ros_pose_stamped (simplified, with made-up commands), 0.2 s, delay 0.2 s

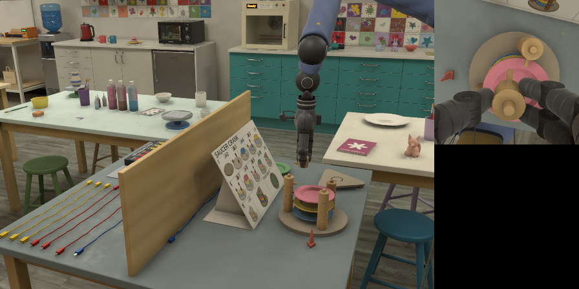R 592 -34 241, 0 0 -100, 16 -99 0, 23, tips 0 -24 176, 15 21 178, -15 23 178. Base. Camera 311 1338 786, 37 -86 -34, -92 -39 -2
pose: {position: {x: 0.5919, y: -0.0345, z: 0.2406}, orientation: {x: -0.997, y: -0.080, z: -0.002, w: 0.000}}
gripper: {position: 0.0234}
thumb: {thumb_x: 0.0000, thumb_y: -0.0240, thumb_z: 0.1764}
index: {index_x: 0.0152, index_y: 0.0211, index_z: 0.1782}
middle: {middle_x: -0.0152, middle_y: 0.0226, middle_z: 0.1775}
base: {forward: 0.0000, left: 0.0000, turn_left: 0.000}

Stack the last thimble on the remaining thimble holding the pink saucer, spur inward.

pose: {position: {x: 0.5289, y: -0.1173, z: 0.2287}, orientation: {x: -0.926, y: -0.378, z: 0.003, w: 0.001}}
gripper: {position: 0.0085}
thumb: {thumb_x: 0.0000, thumb_y: -0.0122, thumb_z: 0.1723}
index: {index_x: 0.0152, index_y: 0.0104, index_z: 0.1744}
middle: {middle_x: -0.0152, middle_y: 0.0140, middle_z: 0.1747}
base: {forward: 0.0000, left: 0.0001, turn_left: 0.000}
